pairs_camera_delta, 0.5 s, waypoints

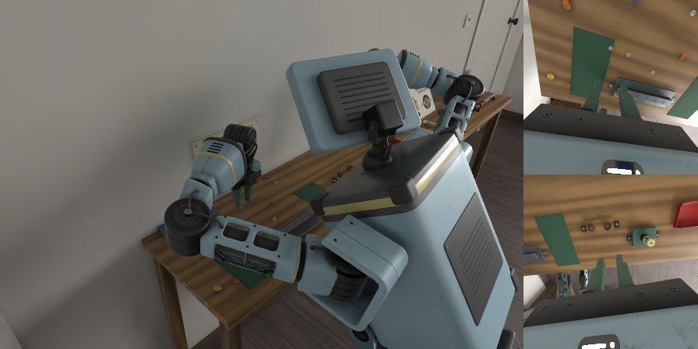R 384 -212 1397, 1 85 53, 64 -41 65, 20. L -55 79 1115, 2 84 54, 69 -40 61, 30. Base. Camera 1623, -1 -84 -53

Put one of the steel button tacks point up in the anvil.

R: position x=+3 y=+6 z=+4 rotation rx=-1.3 ry=+1.3 rz=+2.3 | L: position x=-105 y=+67 z=+8 rotation rx=-0.3 ry=+1.7 rz=+1.1 | base forward=+0 left=+0 turn_left=+0.0
